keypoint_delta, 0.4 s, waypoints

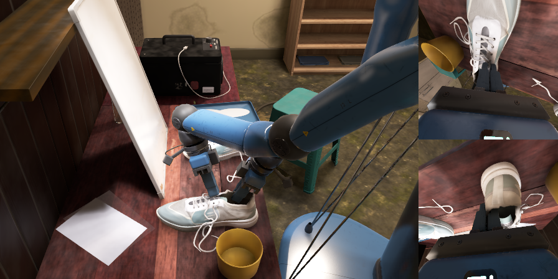R 89 767 758, -42 91 4, -13 -1 -99, 8. L 19 739 749, 34 88 -33, 7 33 94, 6. Base. Camera 825, 1 60 80, 100 -1 0

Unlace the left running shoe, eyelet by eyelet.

R500503501500502493502502508 L500496496498500496499504507 B500500500
